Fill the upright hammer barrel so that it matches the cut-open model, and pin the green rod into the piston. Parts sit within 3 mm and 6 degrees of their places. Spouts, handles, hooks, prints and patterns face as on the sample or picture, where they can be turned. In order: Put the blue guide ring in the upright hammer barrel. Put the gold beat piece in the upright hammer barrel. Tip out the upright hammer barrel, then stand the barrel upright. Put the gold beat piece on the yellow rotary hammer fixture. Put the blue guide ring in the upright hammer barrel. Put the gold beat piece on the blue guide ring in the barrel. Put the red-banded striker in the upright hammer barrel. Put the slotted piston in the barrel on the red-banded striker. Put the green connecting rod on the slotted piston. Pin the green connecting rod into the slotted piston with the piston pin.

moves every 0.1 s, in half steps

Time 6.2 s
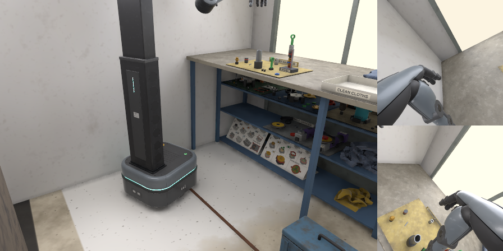C524 R598508691500600500562500579096t517487622i529606624m506607625r482607621e522502623 L539507781500600499438500421096t517513622i529394624m506393625r482393621e459400777

hold
R500502500 L500502500
R500510500e500512500 L500510500e500512500
R500522500e500524500 L500522500e500524500
R500532500e500534500 L500532500e498534501
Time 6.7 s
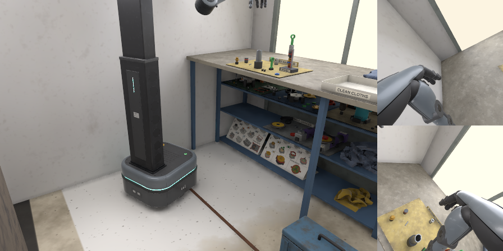C524 R598510691500600500562500579096t517487622i529606624m506607625r482607621e522505623 L539510781500600499438500421096t517513622i529394624m506393625r482393621e459403777

R500540500e497538499 L500540500e500540500
R500550500e495542498 L498550501e504544499
R500552500e496542500 L498552501e504546499
R500544500e498542501 L500544500e502544499
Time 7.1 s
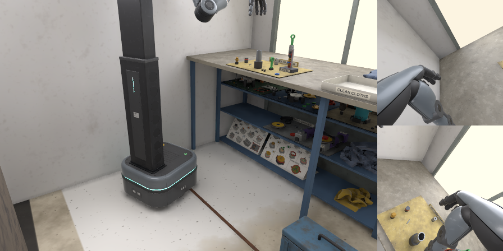C524 R598521691500600500562500578096t517487622i529606624m506607625r482607621e521514623 L539521781500600499438500421096t517513622i529394624m506393625r482393621e460412777

R498538501e500540500 L502540499e500540500
R498538501e500540500 L499538498e500540500
R500538500e500540500 L499538498e498538501
R500540500e500540500 L500538500e500538500
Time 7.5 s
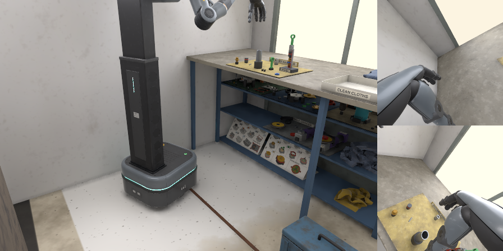C524 R598530691500600500562500579096t517487622i529606624m506607625r482607621e521523623 L539529781500600499438500421096t517513622i529394624m506393625r482393621e460421777

R500538500e500540500 L500538500e500538500
R500538500e500540500 L500538500e500540500
R500540500e500540500 L500540500e500540500
R498538501e500540500 L498538501e498538501
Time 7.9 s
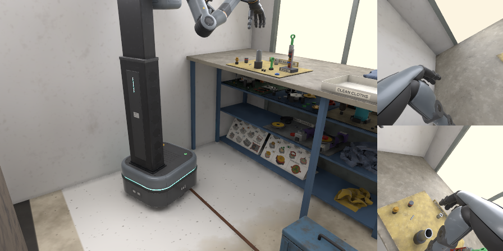C524 R598539691500600500562500579096t517487622i529606624m506607625r482607621e521532623 L540538781500600499438500421096t517513622i529394624m506393625r482393621e460430777

R497536499e500540500 L498536501e498538501
R500540500e500540500 L500540500e500540500
R500542500e500540500 L500542500e502542499
R500540500e500540500 L500540500e500540500
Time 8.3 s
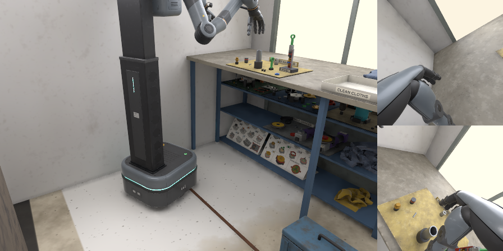C524 R598548691500600500562500579096t517487622i529606624m506607625r482607621e521541623 L539547781500600499438500421096t517513622i529394623m506393625r482393621e460439777

R500538500e502540499 L500538500e500538500
R500538500e502540499 L500538500e500538500
R500532500e503540501 L500534500e498538501
R500524500e507536502 L500524500e494532500
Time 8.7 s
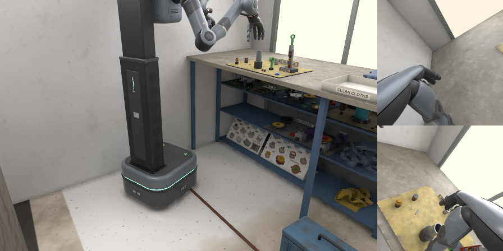C524 R598556691500600500562500579096t517487622i529606624m506607625r482607621e522550623 L540556781500600499438500421096t517513622i529394623m506393625r482393621e460448777

R500514500e504522500 L498514501e496518500
hold
hold
hold
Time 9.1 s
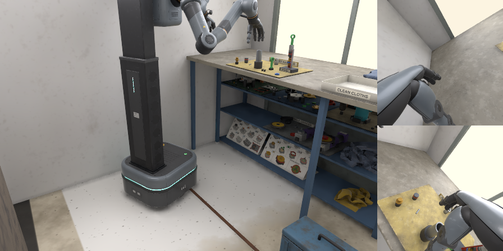C524 R598557691500600500562500579096t517487622i529606624m506607625r482607621e522552623 L539557781500600499438500421096t517513622i529394624m506393625r482393621e459450777

hold
hold
hold
Rm500487500r500495501
Rm500461491r502473499 L499500498
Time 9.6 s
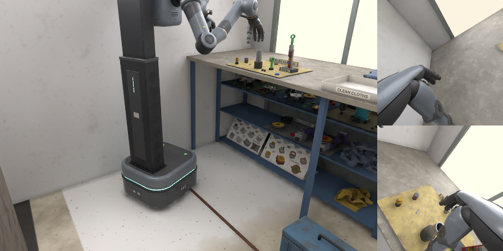C524 R598557691500600500562500579096t517487622i529606624m506604625r482606621e522552623 L539557781500600499438500421096t517513622i529394623m506393625r482393621e459450777

Ri500499500m500444469r505441478
Rm500454455r504442453
Rm500477461r502465449
hold
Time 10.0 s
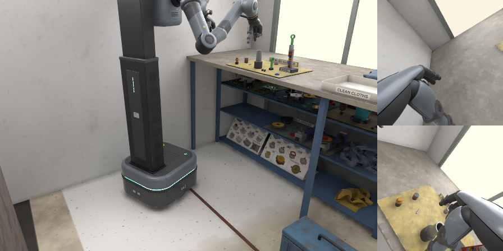C524 R598558691500600500562500579071t517487622i529605624m506545579r487540573e522552623 L539557781500600499438500421096t517513622i529394624m506393625r482393621e459450777

Rm500498493
Rm500499498r500500497
R503498492t500504501i499491501 L500492500
R514492475t500510502i499485502 L500472500500504500500
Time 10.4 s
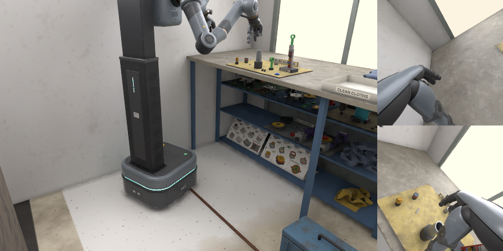C524 R599557690500600500562500579065t517489623i528599624m506544575r487540567e522552623 L539556781500600499438500422096t517513622i529394624m506393625r482393621e459449777

R526492456t500511501i499485497r500500499 L499450498500508500500
R535506437500498500500t500512500i499487492 L496430495500510500500
R542520426t500511495i499488485 L492416490500510500500
R545530422t500513488i499489488 L485408484500512500500
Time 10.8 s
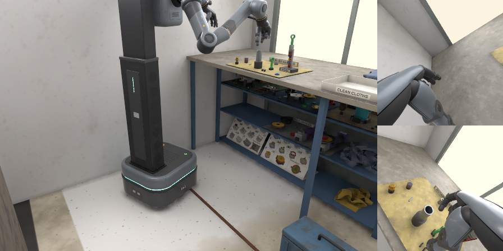C524 R609560674500600501561500579039t517506621i527580613m506544575r487540567e522550620 L540540778500600500432500427096t517513622i529394623m506393625r482393621e451443778

R537532430499498498500t500512485i499491493 L476410488499512498500
R529532437t500510489i500497498 L467414498499510496500
R469476542499502498500t500504496i500499499 L483504511497500499500 B500500500
Rt500500501i500496499m500500499r500500499
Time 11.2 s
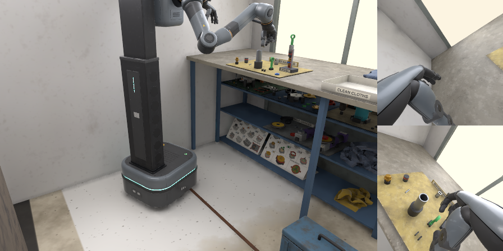C524 R611562671500600502561499579026t517517609i526574609m506544575r487540566e522549618 L540536776499600500430500428096t517513622i529394623m506393625r482393621e447440778

Rt501500500i500496499m500500497r500500497 L486500514
R489494511497500499500t500500499 L488500518499500498500
Rt500501499m500500497r500500497
Rt500502499m500500497r500501498 L487502511
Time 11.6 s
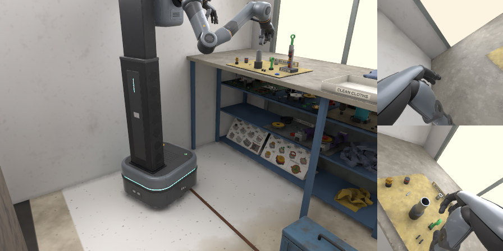C524 R611562671500600501562500579024t517517609i526570608m506544571r487540563e522550618 L540537776499600501430500429096t517513622i529394623m506393625r482393621e447440778

Rr500501498 Le509492486
Rt500501499m500500498 L488500513e510486481
Le509490486
hold
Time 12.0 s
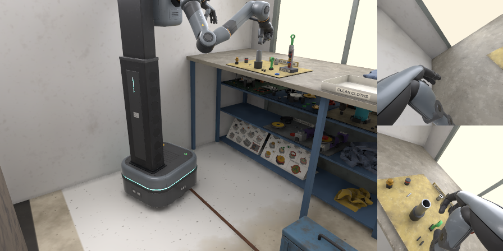C524 R610561672500600500561500579022t518518608i526570608m506544569r487541562e522549618 L538536777500600500430500428096t517513622i529394623m506393625r482393621e448438775

R500500500t499501500i500503501m500500506r500499505 L497502503
R511506483 L498516507500498500500
R522514462500498500500t500501500 L499536509500494500500
R533524442 L503546507500494500500
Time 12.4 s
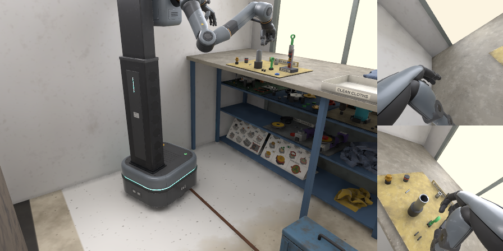C524 R613563667500600500561500580022t517519608i526573609m506544575r487540566e522549618 L538542779500600500432500426096t517513622i529394623m506393625r482393621e451439775

R543534428 L509548507500494500500
R546542424 L509550507500492500500
R541548430499498498500 L504548509500492500500
R534560439 L502542510500492500500
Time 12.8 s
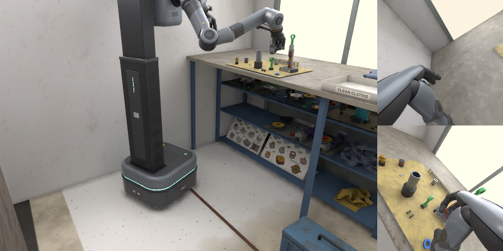C524 R623573650500600500560500580022t517520608i526573609m506544575r487540566e524547616 L540552780500600500437500423096t517513622i529394623m506393625r482393621e457445775

R529570452499498498500 L500532511500494500500
R520576469 L498518507
R511576483500498500500
R503566492 L499500498
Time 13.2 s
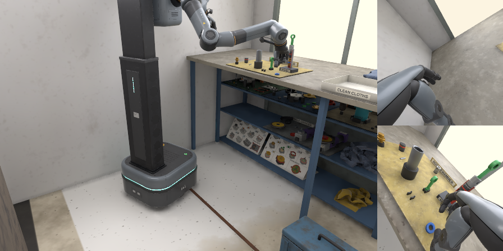C524 R627590644500600501559500581022t517520608i526573609m506544575r487540567e526547617 L540556782500600500438500422096t517513622i529394623m506393625r482393621e460448775

R501548497
R500524500499500498500
R498506501
hold
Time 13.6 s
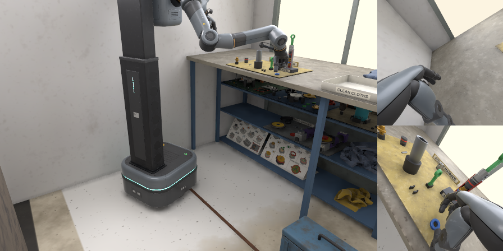C524 R627595644500600500559500581022t517520608i526573609m506544575r487540567e526548619 L540556781500600500438500422096t517513622i529394623m506393625r482393621e460448775

hold
hold
hold
R502510499t500505500i500495500
R503520497
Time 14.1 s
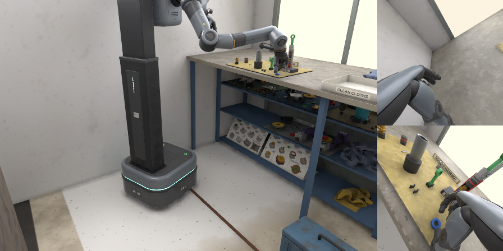C524 R627596644501600500559500581021t517520608i526572609m506544575r487540567e526548619 L540556781500600500438500422096t517513622i529394623m506393625r482393621e460448775

R501520497i500495500
R500512500i500495500
R500506500t500501500i500495500
Rt500502500i500495500
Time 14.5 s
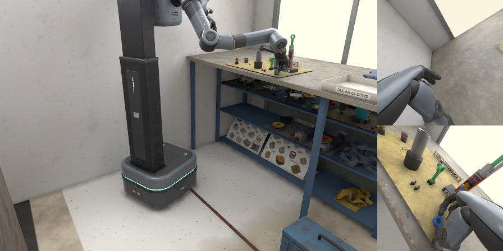C524 R627599644501600500559500581013t517525608i526565609m506544575r487540567e526548619 L540556781500600500438500422096t517513622i529394623m506393625r482393621e460448775

Rt500503500i500495500
Rt500504500i500495500
Rt500501500i500498499
Rt501503498i500497497m500500498r500500499
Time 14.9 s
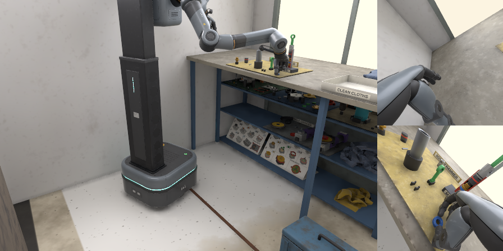C524 R627599644501600500559499581010t517526608i525562610m506544575r487540567e526548619 L540556781500600500438500422096t517513622i529394623m506393625r482393621e460448775

Rt501504498i500495497m500500497r500500498
Rt500505498r500500497
Rt500505498i499493498m500500497r500500497
Rm500500497
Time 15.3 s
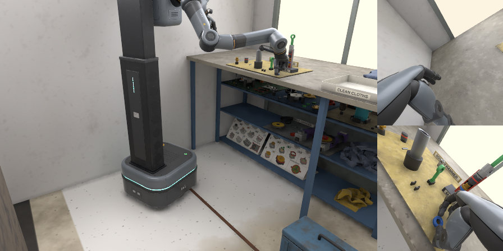C524 R627599644501600500559500581009t517527608i525562609m506544571r487540563e526548619 L540556781500600500438500422096t517513622i529394623m506393625r482393621e460448775

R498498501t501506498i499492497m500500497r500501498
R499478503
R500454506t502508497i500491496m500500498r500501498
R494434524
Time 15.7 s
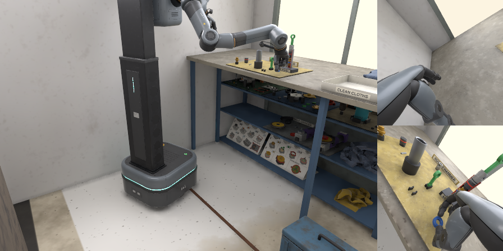C524 R627592645501600500559500581009t517527608i525562610m506544568r487541561e526548618 L540556781500600500438500422096t517513622i529394623m506393625r482393621e460448775

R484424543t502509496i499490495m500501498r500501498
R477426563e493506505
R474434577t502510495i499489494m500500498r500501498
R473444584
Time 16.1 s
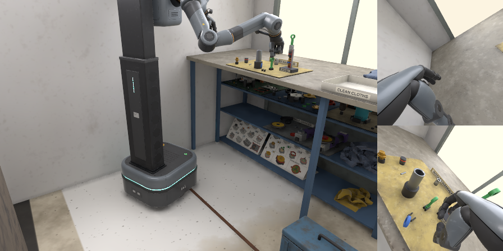C524 R622576659501600500559499581000t518535605i525553605m506544566r487542559e524549619 L540556781500600500438500422096t517513622i529394623m506393625r482393621e460448775

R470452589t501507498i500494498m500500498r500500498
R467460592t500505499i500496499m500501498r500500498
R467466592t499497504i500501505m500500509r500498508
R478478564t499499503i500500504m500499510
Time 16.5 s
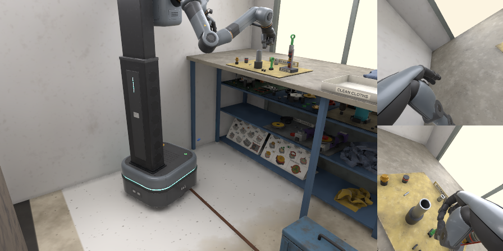C524 R615569677501600500559500581000t518538605i524551606m506544566r487541559e525551622 L540556781500600500438500422096t517513622i529394623m506393625r482393621e460448775

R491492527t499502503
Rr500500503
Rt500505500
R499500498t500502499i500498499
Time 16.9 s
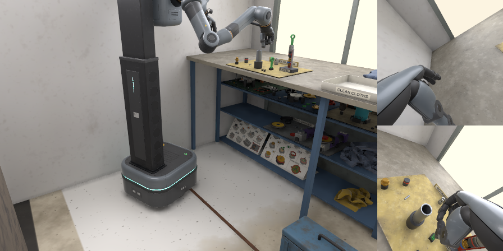C524 R614568680501600500559499581000t517539608i524551609m506544575r487540567e526551623 L540556781500600500438500422096t517513622i529394623m506393625r482393621e460448775

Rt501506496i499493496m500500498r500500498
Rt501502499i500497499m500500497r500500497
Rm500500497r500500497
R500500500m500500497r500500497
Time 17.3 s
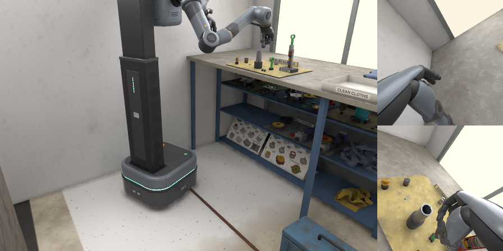C524 R614568680501600500559499581000t517539608i524550609m506544572r487540564e526551623 L540556781500600500438500422096t517513622i529394623m506393625r482393621e460448775

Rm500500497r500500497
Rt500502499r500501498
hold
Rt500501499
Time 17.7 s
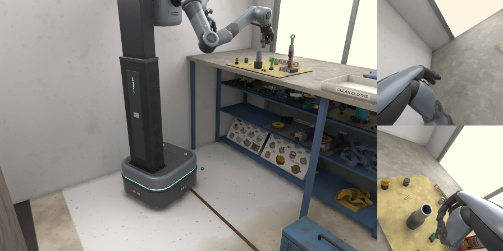C524 R614568680501600500559499581000t517539608i524550609m506544569r487541561e526551623 L540556781500600500438500422096t517513622i529394623m506393625r482393621e460448775

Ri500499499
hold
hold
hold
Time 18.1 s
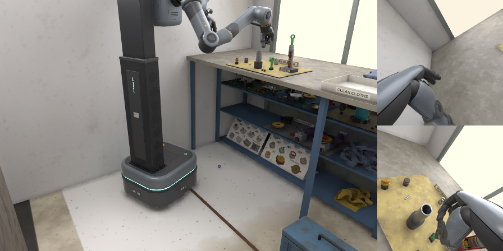C524 R614568680501600500559499581000t517539607i524550609m506544569r487541561e526551623 L540556781500600500438500422096t517513622i529394623m506393625r482393621e460448775

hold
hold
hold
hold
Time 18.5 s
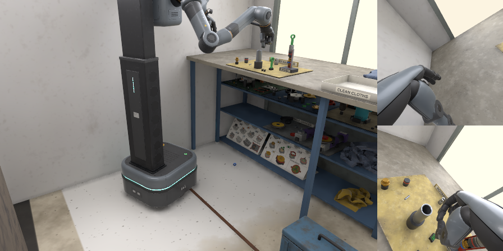C524 R614568680501600500559499581000t517539607i524550609m506544569r487541561e526551623 L540556781500600500438500422096t517513622i529394623m506393625r482393621e460448775

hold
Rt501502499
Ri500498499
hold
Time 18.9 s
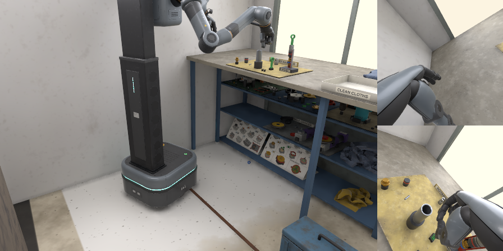C524 R614568680501600500559499581000t517539607i524550609m506544569r487541561e526551623 L540556781500600500438500422096t517513622i529394623m506393625r482393621e460448775

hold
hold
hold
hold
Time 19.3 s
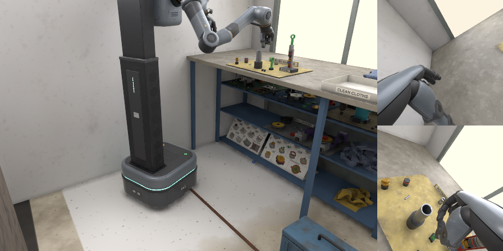C524 R614568680501600500559499581000t517539607i524550609m506544569r487541561e526551623 L540556781500600500438500422096t517513622i529394623m506393625r482393621e460448775

hold
hold
R502498495500508500500t500500499i500501500
R505496492500518500500t500492502i501510501m500500502r500499502
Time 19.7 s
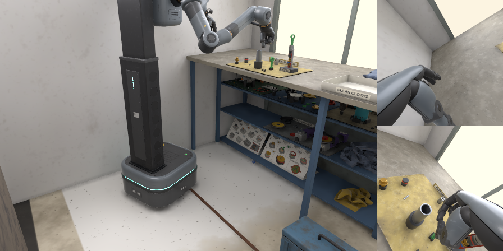C524 R615568680501600500562499578000t517539607i524551609m506544569r487541561e526551623 L540556781500600500438500422096t517513622i529394623m506393625r482393621e460448775

R505494490500526500500t500485501i502520501m500500505r500499505
R502494489500530500500t500481500i502521500m500500506
R502492489500532500500t500487499i501513499m500500504r500500503
R502490489500532500500
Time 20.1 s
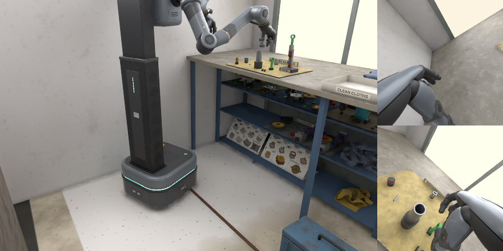C524 R615566677501600500579499562021t517520607i526572609m506544575r487540566e523553625 L540556781500600500438500422096t517513622i529394623m506393625r482393621e460448775

R502492489500532500500
R504492488500532500500
R504492488498530501500
R501494491498526501500
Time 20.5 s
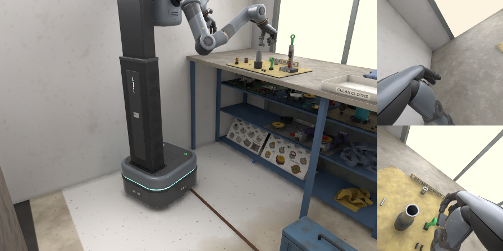C524 R616564675500600500591500542022t517520607i526573609m506544575r487540566e522554627 L540556781500600500438500422096t517513622i529394623m506393625r482393621e460448775

R502494495500520500500
R500494496500516500500
hold
hold
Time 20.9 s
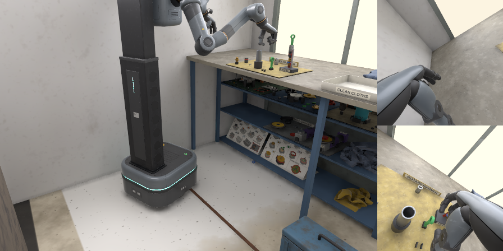C524 R616563674500600500594500533022t517520607i526573609m506544575r487540566e521555628 L540556781500600500438500422096t517513622i529394623m506393625r482393621e460448775

hold
R496486489501508502500
R487474473505516507500
R474480450506522510500
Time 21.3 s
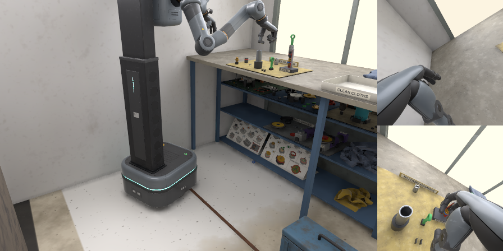C524 R614560670497600503597502525022t517520607i526573609m506544575r487540566e521555628 L540556781500600500438500422096t517513622i529394623m506393625r482393621e460448775

R464496430507526512500
R459508422510530513500
R458514420511532513500
R458518420511532513500
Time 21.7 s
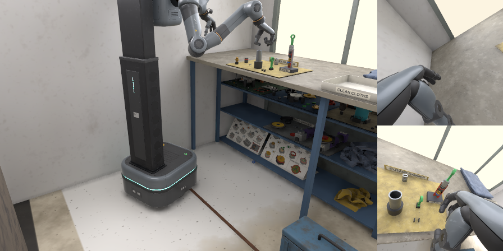C524 R606562655490599511599509506022t517520607i526573609m506544575r487540566e511557627 L540556781500600500438500422096t517513622i529394623m506393625r482393621e460448775

R458520420511532513500
R458522420511530513500
R458524420513530512500e449494484
R458522420513530510500e438478456
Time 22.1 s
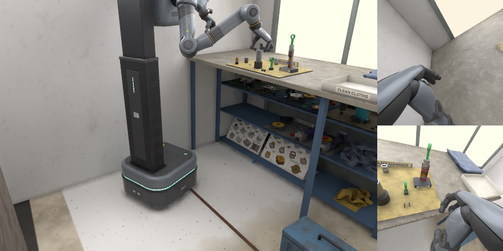C524 R596567635485595526596521481022t517520607i526573609m506544575r487540566e500557625 L540556781500600500438500422096t517513622i529394623m506393625r482393621e460448775

R457522418512532508500e431462439
R455520419514532508500e434464453
R456520420516530507500e445480485
R458522420517532506500e455494505
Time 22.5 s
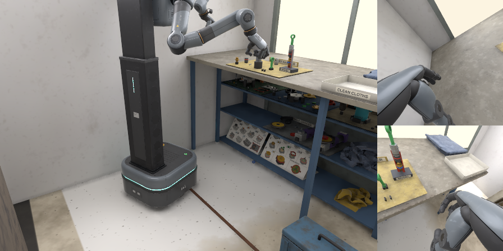C524 R586572618487591540588529462022t517520607i526573609m506544575r487540566e486551616 L540555781500600500438500422096t517513622i529394623m506393625r482393621e460448775

R456522420516532507500
R456520420515530505500
R455520419516530502500
R453518417516532502500
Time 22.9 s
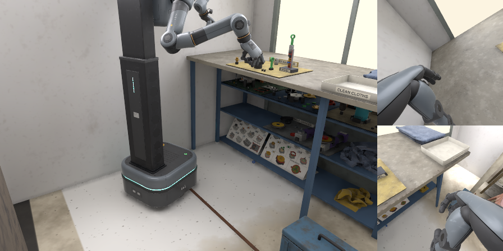C524 R578576602494585552577537448022t517520607i526573609m506544575r487540566e478550618 L540556781500600500438500422096t517513622i529394623m506393625r482393621e460448775

R454518419516532502500
R458516426515528501500
R461514434513526499500
R469510443509518501500
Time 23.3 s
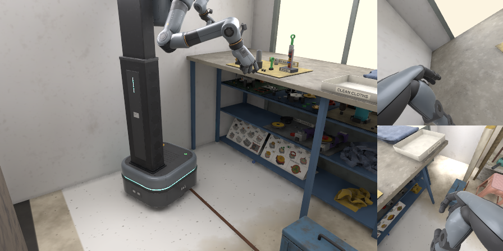C524 R568580584507578562562545436022t517520607i526573609m506544575r487540566e474548619 L540556781500600500438500422096t517513622i529394623m506393625r482393621e460448775

R477508457504508500500
R487504477
R496500495500502500500
hold
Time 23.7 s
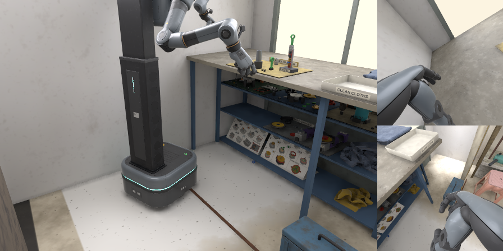C524 R566581580509577563561546435022t517520607i526573609m506544575r487540566e473547617 L540556781500600500438500422096t517513622i529394623m506393625r482393621e460448775

R501500502
hold
B500500497
B501500492
